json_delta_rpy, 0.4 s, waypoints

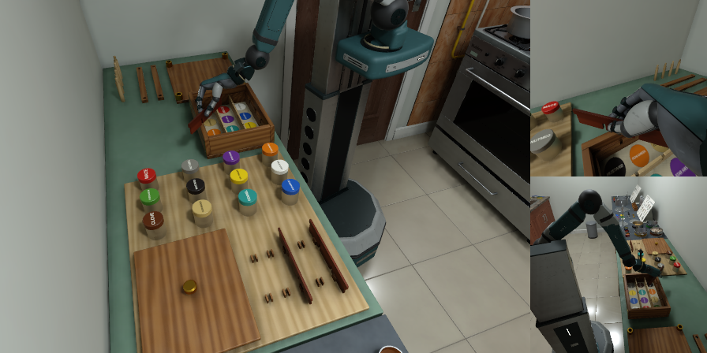R -81 -607 136, 36 -59 -73, -86 -52 0, 1, tips 15 39 125, 24 55 126, 7 55 126. Base. Camera 813 -974 767, -60 40 -70, 55 83 1

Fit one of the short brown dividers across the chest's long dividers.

{"arm": {"position": {"x": 0.4, "y": 0.4, "z": -0.3}, "grip": 0.00, "thumb": {"thumb_x": 0.9, "thumb_y": 7.0, "thumb_z": -2.0}, "index": {"index_x": -0.4, "index_y": -2.2, "index_z": -0.2}, "middle": {"middle_x": -0.4, "middle_y": -1.7, "middle_z": -0.8}}, "base": {"forward": 68.0, "left": -3.8, "turn_left": -6.4}}
